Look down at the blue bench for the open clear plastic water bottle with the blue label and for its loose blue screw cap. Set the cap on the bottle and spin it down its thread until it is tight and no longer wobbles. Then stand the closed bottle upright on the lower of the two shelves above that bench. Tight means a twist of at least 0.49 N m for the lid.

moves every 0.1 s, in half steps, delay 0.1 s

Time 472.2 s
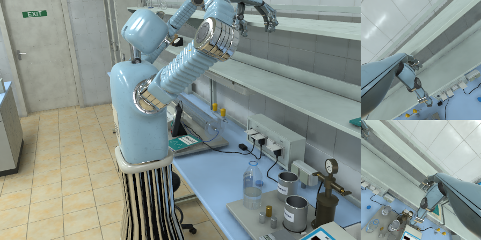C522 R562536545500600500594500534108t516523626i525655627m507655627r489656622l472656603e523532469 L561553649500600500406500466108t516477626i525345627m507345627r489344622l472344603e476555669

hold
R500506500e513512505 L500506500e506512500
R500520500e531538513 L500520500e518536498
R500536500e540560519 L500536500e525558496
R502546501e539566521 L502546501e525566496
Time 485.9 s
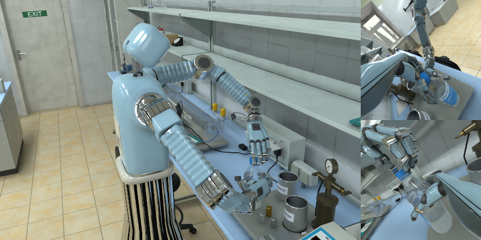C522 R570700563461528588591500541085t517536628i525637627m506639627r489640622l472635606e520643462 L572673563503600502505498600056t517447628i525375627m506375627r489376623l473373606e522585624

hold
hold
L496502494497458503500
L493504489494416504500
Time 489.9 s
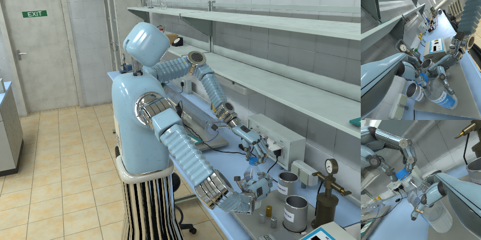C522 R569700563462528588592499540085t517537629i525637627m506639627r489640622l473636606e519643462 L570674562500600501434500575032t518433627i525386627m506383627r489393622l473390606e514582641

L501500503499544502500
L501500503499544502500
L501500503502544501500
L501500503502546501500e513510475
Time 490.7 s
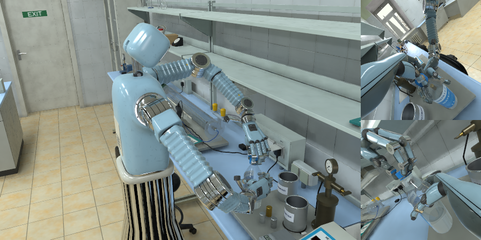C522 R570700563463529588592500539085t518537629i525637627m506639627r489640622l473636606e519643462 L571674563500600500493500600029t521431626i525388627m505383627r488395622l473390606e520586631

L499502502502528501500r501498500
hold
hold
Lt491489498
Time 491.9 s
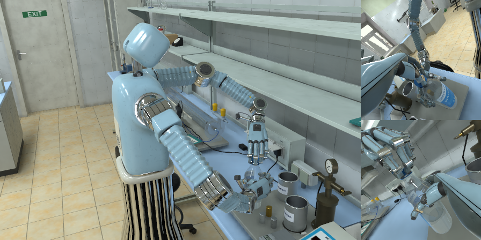C522 R570699563463529588592500539084t517538629i524638627m506640627r489640622l473635606e519643461 L571674563500600500521500598026t519430627i525391627m506383627r487392622l473390606e523593622

Rt497511500m501490500r500496501l501500500 Lt498498500i500502500m500503500r501501500
Lt500501500i500499500m500499500r500499500l500499500
Lt499503500i500497500m500497500r500496500l500496500
Lt498505500i500495500m500495500r500494500l500494500
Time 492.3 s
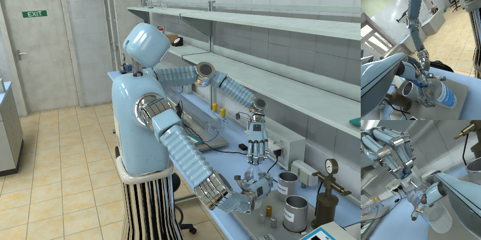C522 R570699563462528588592500539086t516536628i525638627m506640627r488640622l473636606e519643461 L571674564500600500522500598031t520432627i525388627m506381628r487390622l473389606e523593622

Rt499513502m501491500r501497500 Lt497517501i500484500m500488500r501489501l500486499
Lt497517501i499483500m501487500r501485500
Lt498511501i499488500m501493500l500491500
Lt499502500i500499500m501503500r501494499l500494500
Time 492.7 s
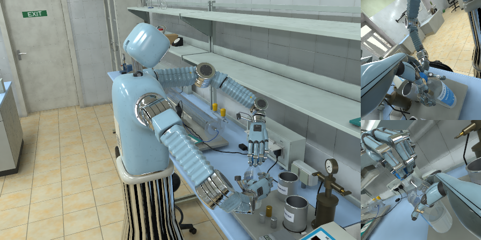C522 R570700563461528588591500541084t516538629i525637627m507640627r489640622l473636606e520642462 L571675564500600501523500597062t517448628i524371627m506368628r488375623l473375606e524593621

Lt499499500i500503500m500506500
Ll500498500
Li500502500
hold
Rt500511501l499500500
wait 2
L499472496
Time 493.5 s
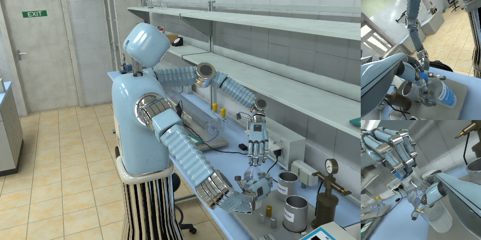C522 R570700563461528588591500541084t516538629i525637627m507639627r489640622l473636606e520642462 L571675564500600501523500597057t516447628i525375627m506374628r489374622l473371606e524593621

L498450493
L498460495
hold
hold
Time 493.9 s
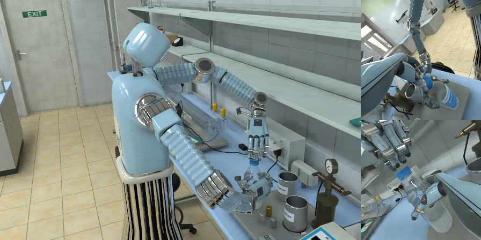C522 R570700563461528588591500541084t516538629i525637627m507640627r489640622l473636606e520642462 L571667562500600501522499597057t516447628i525375627m506374628r489374622l473371606e523588622

hold
R500490500 L462490495500496500500e489460524
R502472501500502500500 L423480489500492500500e476430549
R504436501501504498500 L408480490500492500500e468430552
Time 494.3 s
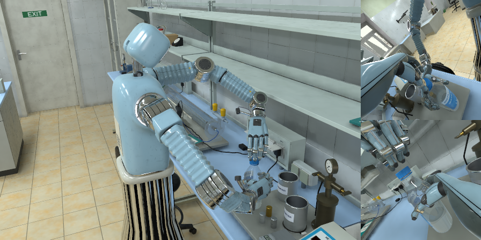C522 R570699563461528588591501540084t515538629i525637627m507640627r489640622l472636606e519641460 L566666561500600501520499598057t516447628i525375627m506374628r489374622l473371606e521580627

R504406499501506498500t502511501r500496501l501500500 L410486491500492500500
R508392501l500499501 L429494491500494500500
R510390501500502500500 L448498492497496501500
R512390502502502501500 L462500493497496501500
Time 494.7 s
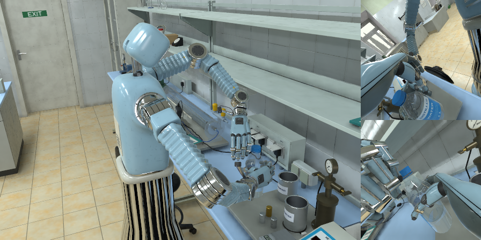C522 R572679563464529589593500537084t516538629i525637627m507639627r489639622l473636606e516633453 L549664559500600501515499599057t516447628i525375627m506374628r489374622l473371606e515572635

R509390503503502499500 L470502496
R509388505 L475502498500498500500
R511390506 L479502499
R513390507 L482502498499498502500
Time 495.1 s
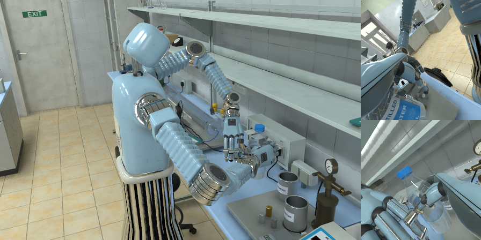C522 R574655564466529589593500536084t517538629i525637627m507639627r489639622l473636607e515627448 L543665558500600500512500599057t516447628i525375627m506374628r489374622l473371606e514570637

R514390509 L484502498
R514390509 L485500499500498500500
R516390510 L487500500
R517390511501498498500 L490502499
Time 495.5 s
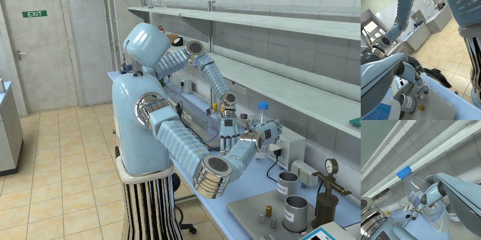C522 R578631565465528589593500536084t517538629i525637627m507639627r489639622l472636607e519618448 L540665558500600500511500599057t516447628i525375627m506374628r489374622l473371606e513570638

R519392511 L492502499
R524394511500498500500 L492502499
R526394511 L492500499500498500500
R529394515501498498500 L494500500
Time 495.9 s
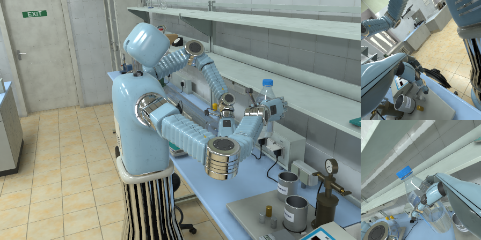C522 R582608568464529589593501538084t517538629i525637627m507639627r489639622l472636607e526603450 L538665558500600500511500599057t516447628i525375627m506374628r489374622l473371606e513570638

R534396517501496498500 L494500500
R541402521 L494502500
R543414522503498499500
R527448514
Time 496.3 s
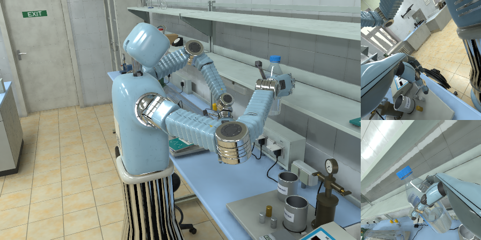C522 R590586572461529588592500540084t517538629i525637627m507639627r489639622l472636607e536600458 L537666557500600500510500600057t516447628i525375627m506374628r489374622l473371606e513570639

R507482505
hold
hold
hold
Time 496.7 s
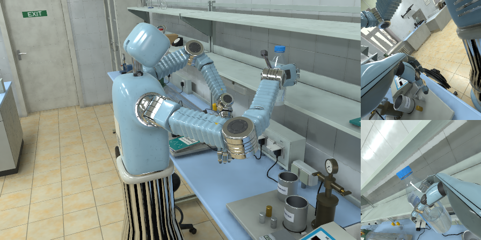C522 R592582573461528588591500540084t517538629i525637627m507639627r489639622l472636607e537600459 L537666557500600500510500600057t516447628i525375627m506374628r489374622l473371606e513570639

hold
R535482515498500499500
R570468531
R589476543
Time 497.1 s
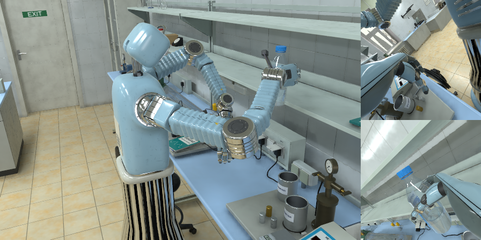C522 R598579575461528588592500540084t517538629i525637627m507639627r489639622l472635607e543600466 L536666557500600500510500599057t516447628i525375627m506374628r489374622l473371606e513570639

R596494547499500497500
R598500548
R595502545 L496498499
R584510539499502497500
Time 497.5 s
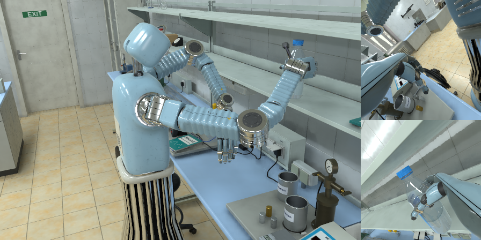C522 R619578585460529587591499542084t517538629i525637627m507639627r489639622l472635607e554601487 L537666558500600500510500600057t516447628i525375627m506374628r489374622l473371606e513570639

R567518533
R541522521t499511501m500491500r500498500
R518522509499504497500
R504512499
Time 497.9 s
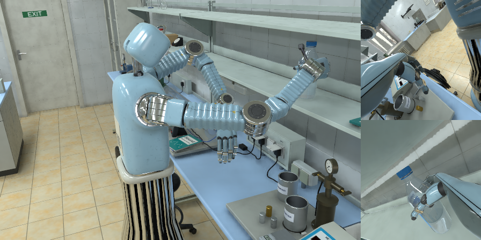C522 R631583592460530587591499542084t516538629i525637627m507639627r489639622l472635607e557602499 L537666558500600500510500600057t516447628i525375627m506374628r489374622l473371606e513570639

hold
hold
hold
R500506500t500505501i500493500m500495500r500499500
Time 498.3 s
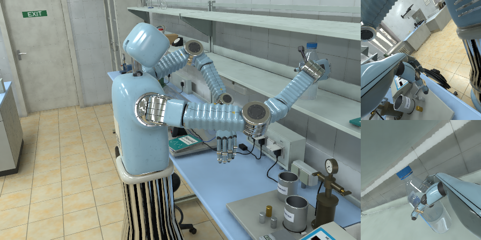C522 R632583592462531587591498541084t516538629i525637627m507639627r489640622l472636607e557602498 L537666558500600500510500599057t516447628i525375627m506374628r489374622l473371606e513570639

Rt499500500i500500501m500500501r500501500
Rt500499501i500502500m500502500r500502500l500502500
Rt500497499i500504500m500504500r500504500l500504500
Rt500489498i499510500m500510499r500512500l500511501
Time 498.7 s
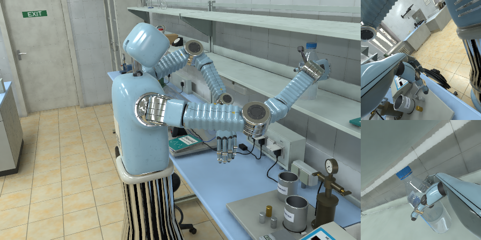C522 R631584592462531587591498541086t516537630i525639627m507641627r489641622l472637607e557602498 L537666558500600500510500599057t516447628i525375627m506374628r489374622l473371606e513570639

R500500500t500485496i499513500m500511500l500514500
Rt500486496i500509500m500507500l500512497
Rt500498499i500503500r500501500l500504498
Rl500501499
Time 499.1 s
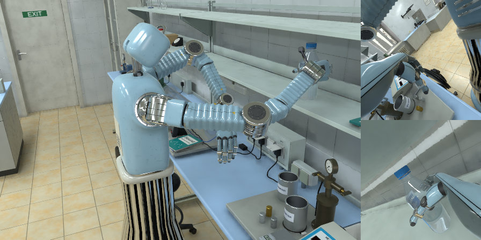C522 R632584591462531587591498541108t516522626i525652627m507652627r489652622l473652606e557602498 L537666557500600500510500599057t516447628i525375627m506374628r489374622l473371606e513570639

hold
hold
Rt500501500
R507498481t500497500i500504500m500504500r500504500l499504496
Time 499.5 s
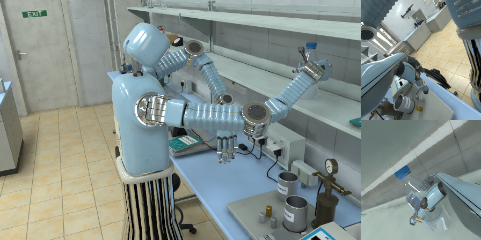C522 R632584591462531587591498541108t516526627i525652627m507652627r489652622l473652607e557602498 L537666557500600500510500599057t516447628i525375627m506374628r489374622l473371606e513570639

R521498448499500502500
R527500418
R522500402499500502500
R497498401
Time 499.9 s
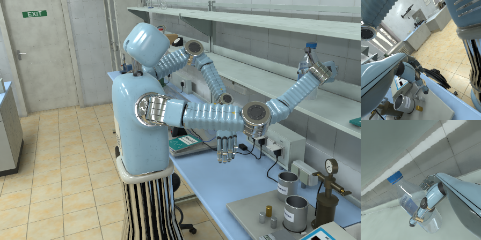C522 R636584579461531587591499541108t516523627i525656627m507655627r489656622l473652606e556601494 L537666558500600500510500600057t516447628i525375627m506374628r489374622l473371606e512570639

R459498413
R449498441
R469498474
R492500497499498502500
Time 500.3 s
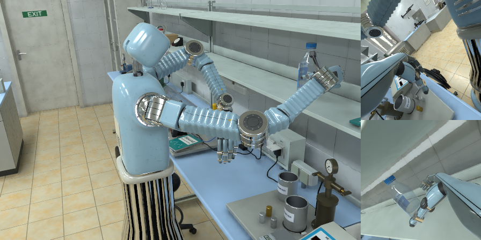C522 R630584562462531587592500540108t516523627i525656627m507655627r489656622l473652606e550604479 L537666557500600500510500599057t516447628i525375627m506374628r489374622l473371606e513570639

hold
R498500506
hold
hold
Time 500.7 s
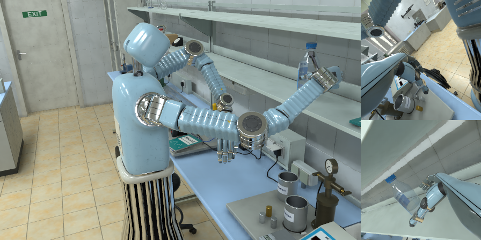C522 R630584563461531587591501541108t516523627i525656627m507655627r489656622l473652606e551604480 L537666558500600500510500600057t516447628i525375627m506374628r489374622l473371606e512570639

R500498500
hold
R499500502
hold
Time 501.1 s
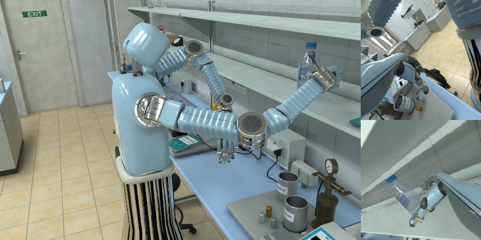C522 R630584563461531587591501541108t516523627i525656627m507655627r489656622l473652606e551604480 L537666558500600500510500600057t516447628i525375627m506374628r489374622l473371606e513570639

hold
hold
hold
hold
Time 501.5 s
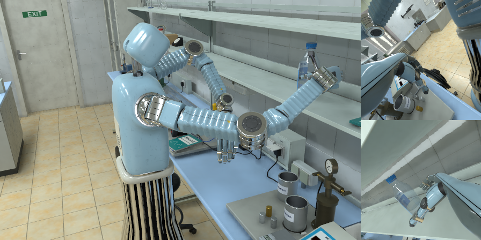C522 R630584563461531587591501541108t516523627i525656627m507655627r489656622l473652606e551604480 L537666557500600500510500599057t516447628i525375627m506374628r489374622l473371606e513570639

hold
hold
hold
hold
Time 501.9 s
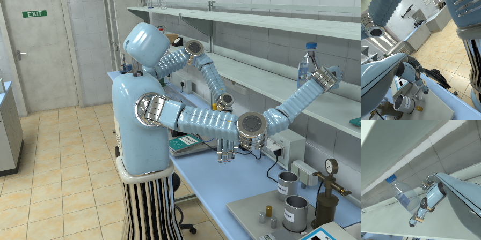C522 R630584563461531587591501541108t516523627i525656627m507655627r489656622l473652606e551604480 L537666557500600500510500599057t516447628i525375627m506374628r489374622l473371606e513570639

done
